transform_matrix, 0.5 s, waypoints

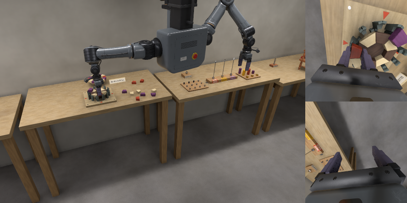R -111 -576 1108, 0 0 -100, -94 34 0, 94. L 406 494 944, 0 0 -100, 98 -18 0, 35. Base. Camera -1149 907 1782, 74 -44 -51, -52 -86 -2
right matrix: -0.336 -0.942 0.002 -0.111 -0.942 0.336 -0.003 -0.576 0.002 -0.003 -1.000 1.108; gripper: 0.094
left matrix: 0.178 0.984 -0.002 0.406 0.984 -0.178 0.001 0.494 0.001 -0.002 -1.000 0.944; gripper: 0.035
base: 0.000 0.000 0.000

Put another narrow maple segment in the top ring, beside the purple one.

left matrix: 0.169 0.986 -0.002 0.403 0.986 -0.169 0.001 0.480 0.001 -0.003 -1.000 0.963; gripper: 0.046
